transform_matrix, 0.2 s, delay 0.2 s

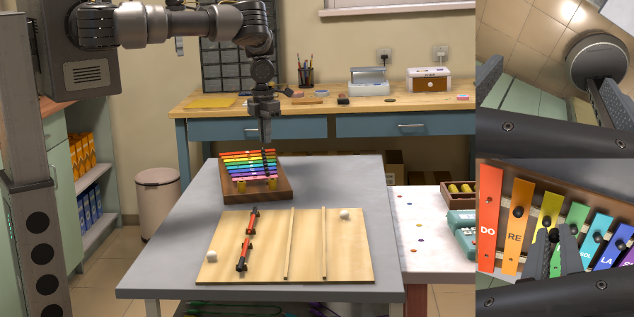R 576 -124 913, -1 0 -100, 11 -99 0, 12. L 498 308 1155, 0 0 -100, -34 -94 0, 110. Base. Camera -386 -1871 1413, 43 86 -27, 89 -46 -7
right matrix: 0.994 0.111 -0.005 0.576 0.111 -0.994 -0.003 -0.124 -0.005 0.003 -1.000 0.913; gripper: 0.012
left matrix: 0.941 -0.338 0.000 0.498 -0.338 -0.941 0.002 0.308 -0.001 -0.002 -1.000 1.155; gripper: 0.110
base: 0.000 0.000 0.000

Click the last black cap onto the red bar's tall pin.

right matrix: 0.994 0.112 0.000 0.606 0.112 -0.994 -0.002 -0.049 0.000 0.002 -1.000 0.899; gripper: 0.000
left matrix: 0.941 -0.339 0.000 0.498 -0.339 -0.941 0.001 0.308 0.000 -0.001 -1.000 1.155
